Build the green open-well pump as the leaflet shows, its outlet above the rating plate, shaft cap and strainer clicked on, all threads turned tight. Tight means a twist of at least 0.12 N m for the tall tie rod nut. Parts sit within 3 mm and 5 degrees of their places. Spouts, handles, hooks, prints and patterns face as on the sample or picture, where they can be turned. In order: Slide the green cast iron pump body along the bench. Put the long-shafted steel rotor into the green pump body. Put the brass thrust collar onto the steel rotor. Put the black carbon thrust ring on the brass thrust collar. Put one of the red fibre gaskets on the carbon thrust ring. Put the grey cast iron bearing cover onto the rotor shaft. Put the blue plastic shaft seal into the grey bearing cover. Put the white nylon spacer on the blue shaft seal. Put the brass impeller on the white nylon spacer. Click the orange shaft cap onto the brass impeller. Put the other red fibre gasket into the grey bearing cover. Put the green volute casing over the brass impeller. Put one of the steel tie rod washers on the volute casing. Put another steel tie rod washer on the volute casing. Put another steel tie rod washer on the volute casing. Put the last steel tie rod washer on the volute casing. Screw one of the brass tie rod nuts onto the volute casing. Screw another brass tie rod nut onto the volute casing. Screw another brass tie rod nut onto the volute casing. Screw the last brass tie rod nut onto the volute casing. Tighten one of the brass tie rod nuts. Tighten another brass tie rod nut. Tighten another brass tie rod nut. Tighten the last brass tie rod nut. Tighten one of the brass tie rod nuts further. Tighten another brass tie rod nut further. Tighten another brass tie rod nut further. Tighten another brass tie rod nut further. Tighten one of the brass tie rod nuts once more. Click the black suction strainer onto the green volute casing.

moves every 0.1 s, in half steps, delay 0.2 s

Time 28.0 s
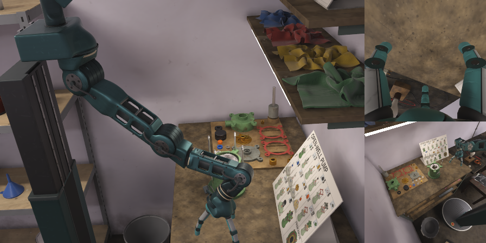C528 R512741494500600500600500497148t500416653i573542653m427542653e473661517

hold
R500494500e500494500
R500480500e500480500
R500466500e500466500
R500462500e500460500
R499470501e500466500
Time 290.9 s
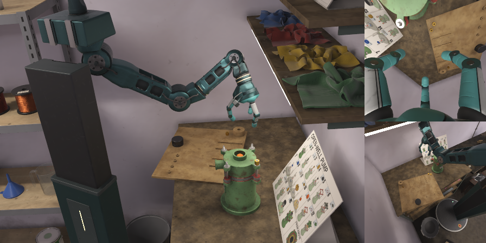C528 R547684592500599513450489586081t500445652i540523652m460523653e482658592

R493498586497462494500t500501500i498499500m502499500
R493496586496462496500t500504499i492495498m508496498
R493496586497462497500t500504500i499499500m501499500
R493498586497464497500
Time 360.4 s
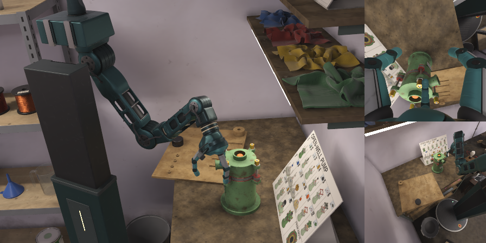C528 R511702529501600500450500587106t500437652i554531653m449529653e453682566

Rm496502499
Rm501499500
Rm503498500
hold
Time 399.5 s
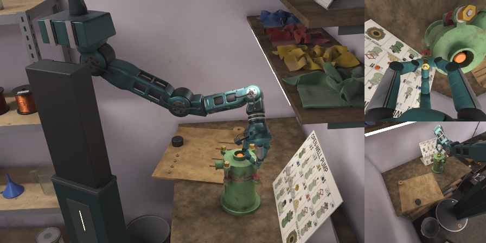C528 R550703540500600500496500600009t500487651i512507651m489506652e485653570

hold
hold
hold
R499498501500496500500t500528481i465479469m535480469
R499498501500488500500t500512494i483490490m517491490
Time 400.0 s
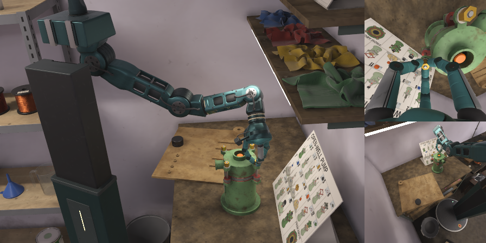C528 R550703540500600500493500600009t500487651i512507651m489506652e484653570

R499498501500484500500t500499500i500500501m500500501
R499500501500482500500t500499500i501500500m499500500
R499500499500486500500t500499499i501501499m499501499
R499498499500490500500t500499499i501501499m499501499
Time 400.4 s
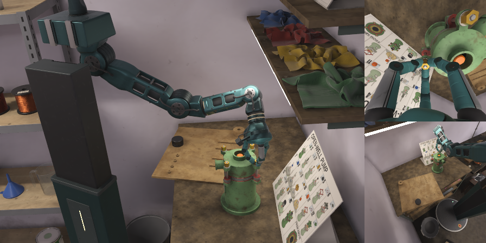C528 R550703540500600500485500599011t500486652i512507652m488507653e483655570

R500484500500494500500t500496499i504502499m496502499
R499468501t500494501i505503500m494504500
R492462509501494499500
R483464517500488497500m497502501
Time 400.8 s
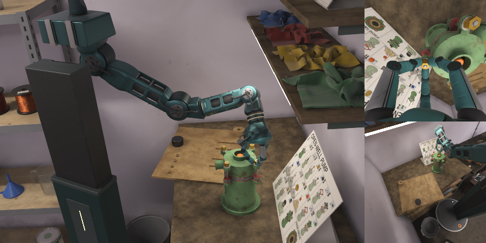C528 R550701540500600500476500597019t500482651i515509651m485509652e483656570

R472474528501478496500i501501501
R462484538501470496500
R456492544501464496500
R454494547503462494500
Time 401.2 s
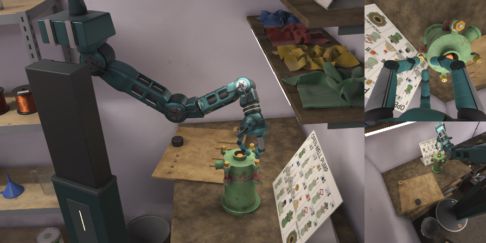C528 R546694544502600501466500594027t500478652i519511652m481511653e477663572

R454496547503462494500
R454498547503462494500
R455502545501462493500
R455504545501462493500
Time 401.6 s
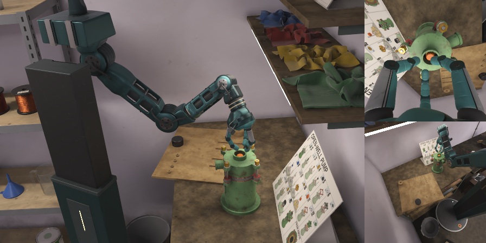C528 R537693552506600503444501583028t500478652i519511653m481511653e470672575

R455506545500464494500
R458510545500466494500
R465520535500470494500
R475526526501478496500
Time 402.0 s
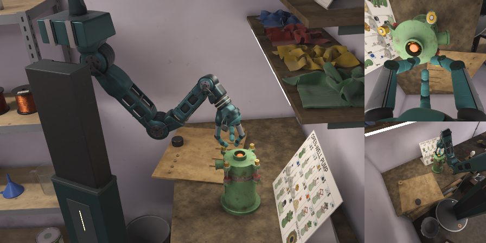C528 R528693562510599505424504565028t500478652i519511653m481511653e460680578

R487534513500488497500
R496538504
R500526500
hold
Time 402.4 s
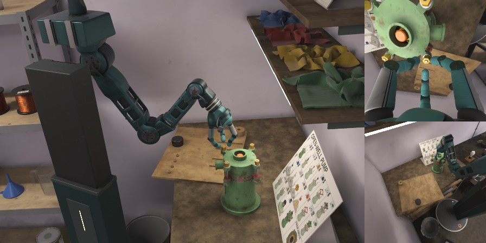C528 R522699568512599506415507552028t500478652i519511653m481511653e451686580

R500502500
hold
R500500500
hold
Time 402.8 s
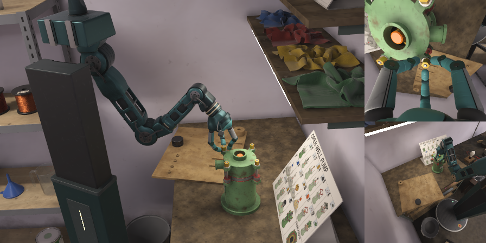C528 R522702568512599506415507551028t500478652i519511653m481511653e449687580

hold
Rt500504500i495497500m505497500
hold
Rt500504501i495497500m505497500
Rt500504501i495497500m505497500
Rt500505500i499499500m505497500
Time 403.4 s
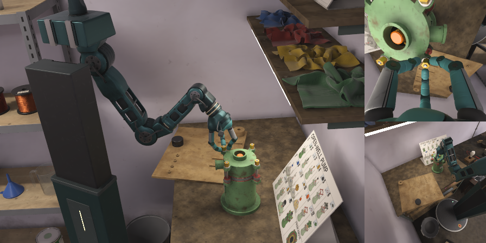C528 R522702568512599506415507552021t500481652i516509653m484509653e449687580

Rt500506499m505497499
Rt500508496i489494494m509495495
Rt500518490i475486484m521488485
Rt500522486i470483477m527485478
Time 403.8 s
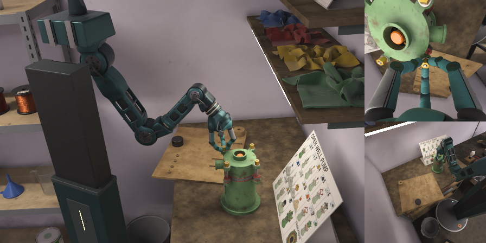C528 R522702567512599506415507552013t500485653i515508653m488507653e449687580

Rt500521487i472484479m526486480
Ri472484480
R499498499t500521487i471483479m526485480
R499498499500510500500t500522487i470483478m527485479
R499498499500526500500
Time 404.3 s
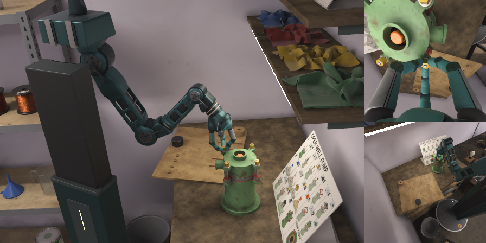C528 R522702567512599506415507552010t500487652i513507652m490506652e449687580

R499498499500536500500
R499498499500540500500
R499498499500540500500
R499498499500542500500
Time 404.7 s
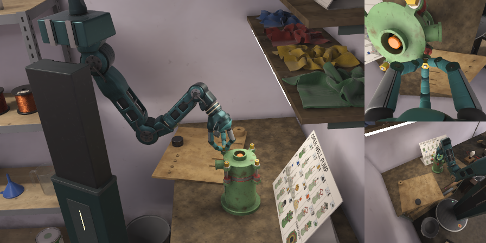C528 R522702567513599504428507569010t500487652i512507652m490506652e450686582

R499498499500542500500t500523485i469482476m529484477
R499498499500540500500t500523486i470483478m528485478
R497498500500540500500i469483477m529484477
R497498500500540500500i470483477m528485478
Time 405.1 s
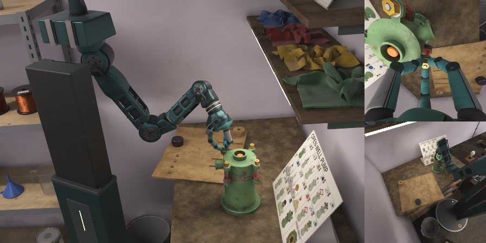C528 R522702567514599500452507587010t500487652i512507652m490506652e452685584

R499498501500540500500t500522486i471483478m528485478
R499498501500540500500m528485478
R499498501500542500500m528485478
R499498501500542500500m528485478
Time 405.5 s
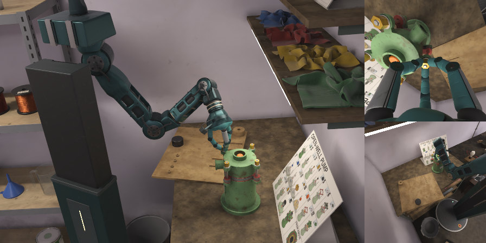C528 R522702567513599496475507597010t500487652i512507652m490506652e455684586

R497498500500532500500m528485478
Rt500526483i467481473m532483473
Rt500524484i468482475m530484475
Rt500527482i465480471m533482471
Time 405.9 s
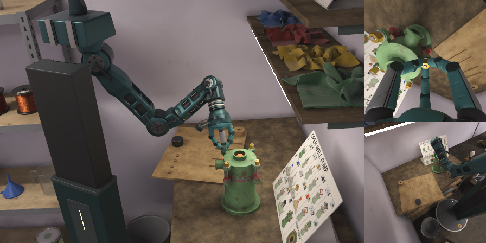C528 R522702567512599493501507600010t500487652i512507652m490506652e459681587

Rt500530479i462478466m536480466
Rt500516491i478488486m521489486
Rt500499500i500500501m501500500
Ri501500500m499500500
R500506500t500495501i505503501m495503501
R503514500500500503500t500491501i507504501m491505501
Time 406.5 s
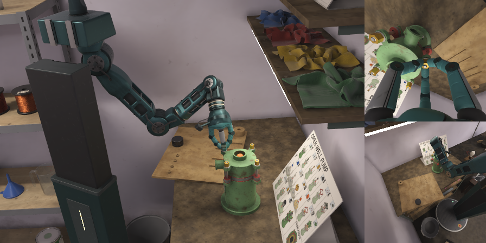C528 R522701567512599493501507600008t500487651i511506651m490506651e460681587

hold
Ri504502500
hold
hold
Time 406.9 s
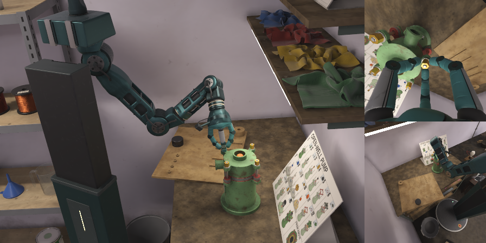C528 R522702567512599493501507600023t500479652i517510653m483510652e459681587

R499498499
R501500499500492500500
R501500499500478500500
R500500500500468500500
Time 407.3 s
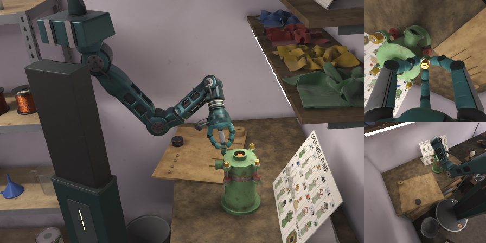C528 R522702567512599493501507600027t500478652i519511652m481511652e459681587

R497500500500464500500
R497500500500464500500
R499500499500464500500
R500500500500464500500
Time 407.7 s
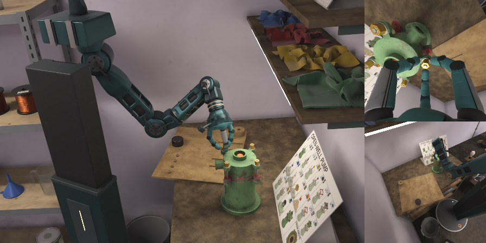C528 R522702567513599495481507598027t500478652i519511652m481511652e457683586

R501500499500464500500
R500500500500462500500
R499500499501462499500
R499500499501464499500
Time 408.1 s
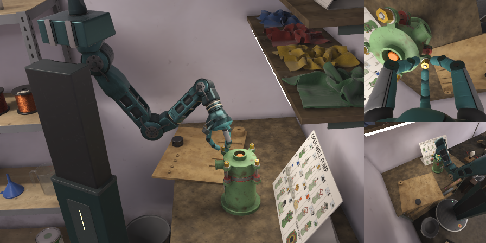C528 R522702567513599499453507588027t500478652i519511652m481511652e452685584

R499500499500464500500
R500500500500464500500
R500500500500464500500
R501500499500464500500
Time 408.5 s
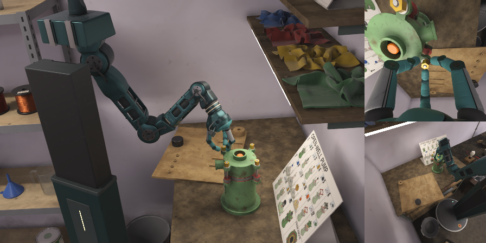C528 R522702567513599502434507574027t500478652i519511652m481511652e450686582

R501500499500464500500
R500498500501472499500
hold
R500500500500496500500
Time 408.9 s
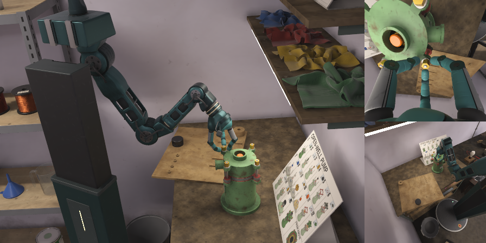C528 R522702567512599506416507554027t500478652i519511652m481511652e449687580

hold
R500500500
hold
hold
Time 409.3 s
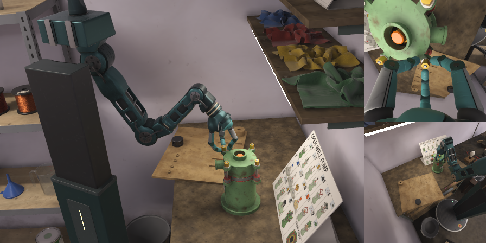C528 R522702567512599507413507549027t500478652i519511652m481511652e449687580

hold
Rt500504500i496498500m504498500
hold
Rt500504500i496498500m504498500
Rt500504500i496498500m504498500
Rt500504500i496498500m504498500
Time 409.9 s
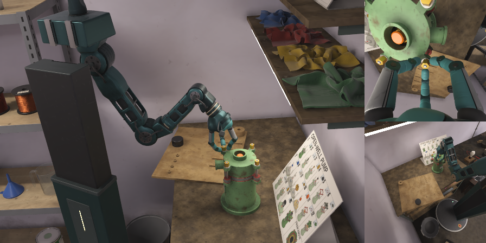C528 R522702567512599507413507549021t500481652i516510652m484509652e449687580

Rt500504500i496498500m504498500
Rt500502500i499500500m501500500
Rt500513493i483490489m517490489
Rt500525484i468482474m532482474
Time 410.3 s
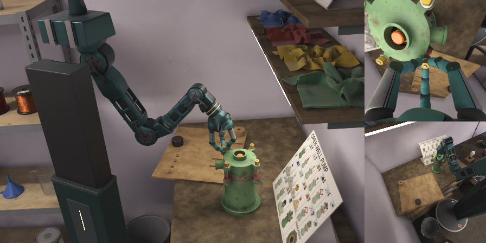C528 R522702567512599507413507549014t500485653i513508653m487508653e449687580

Rt500532476i461477462m539477462
R500498500500508500500t500532476i461478462m539478461
R499498501500522500500
R499498501500532500500
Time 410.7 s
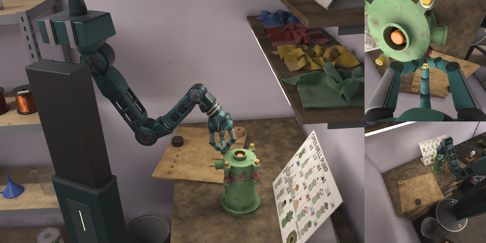C528 R522702567511599506414507551009t500488651i511506651m489507651e449687580

R499498501500536500500
R499498501500532500500
R499498501500522500500
R499498501500516500500
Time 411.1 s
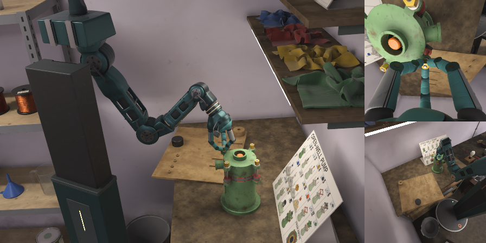C528 R522702567512599504428506569009t500488651i511506651m489506651e450686582

R499498501500514500500
R499498501500512500500
R499498501500512500500
R499498501501518499500
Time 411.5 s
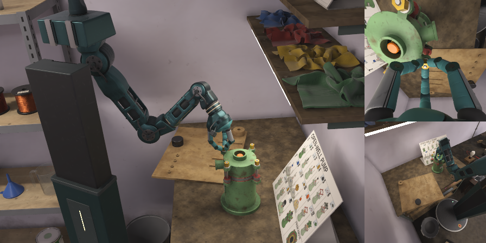C528 R522702567512599502434506575009t500488651i511506651m489506651e451686582

R499498501499528499500
R499498501499528499500
R499498501500522500500
R500498500500516500500
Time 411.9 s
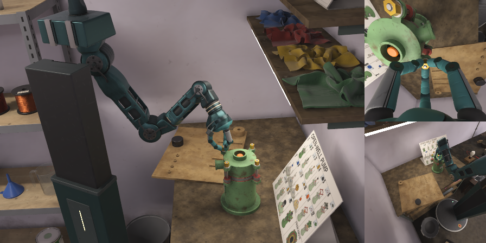C528 R522702567513599500446507584009t500488651i511506651m489506651e452686583

R500498500500514500500
R499498501500512500500
R499498501500512500500
R500498500500518500500
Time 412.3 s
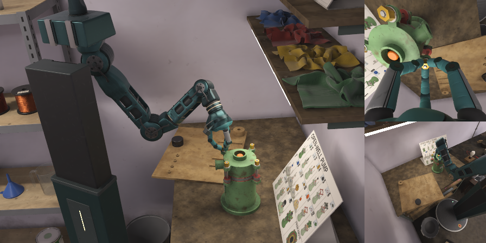C528 R522702567513599499456507590009t500488651i511506651m489506651e453685584

R499498501500528500500
R499498501500534500500
R500498503500536500500
R500498503500532500500
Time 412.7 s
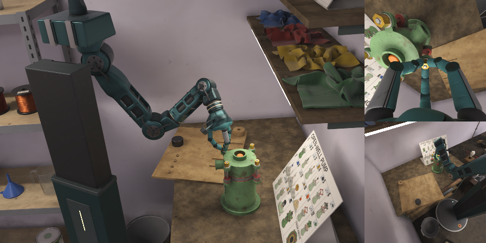C528 R522702567512599497470507595009t500488651i511506651m489506651e455684585

R500498500499524499500
R500498500500516500500
R500498500500514500500
R500498500500514500500
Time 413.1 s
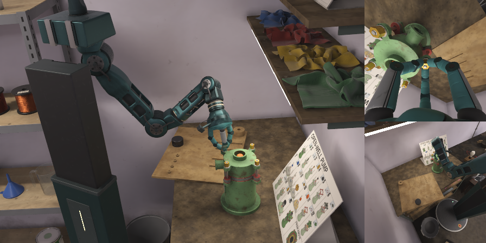C528 R522702567512599494489507599009t500488651i511507651m489507651e458682586

R500498500499514499500
R500498500500512500500
hold
R500500500500500500500
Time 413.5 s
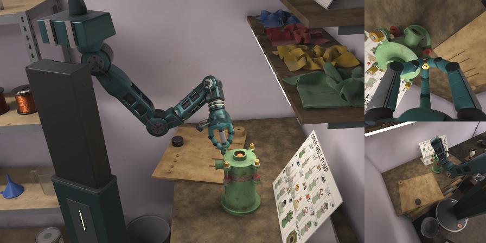C528 R522702567511599493497507600009t500488651i511507651m489506651e459681587

hold
hold
hold
hold
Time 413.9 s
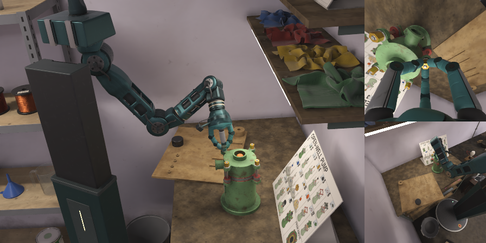C528 R522702567511599493497507600009t500488651i511507651m489506651e459681587

Rt500529479i464480467m536479466
Rt500514492i481490488m519489488
Rt500499500i499500500m501500500
Rt500499500i501500500m499500500
Rt500499500i501501500m499501500
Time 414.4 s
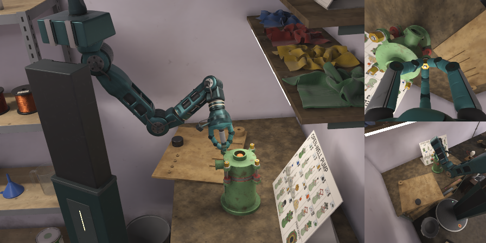C528 R522702567511599493497507600010t500487651i512507652m488507652e459681587

Rt500499499i501501499m499501499
Rt500497499i502501499m498501499
Rt500493500i505503500m495503500
Rt500495501i505503501
Rt500497501
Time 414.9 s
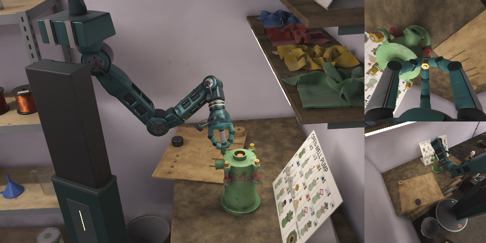C528 R522702567511599493498507600016t500484651i514508651m486508651e459681587

Rt500499501
hold
hold
R500500500500488500500
R500500500500474500500
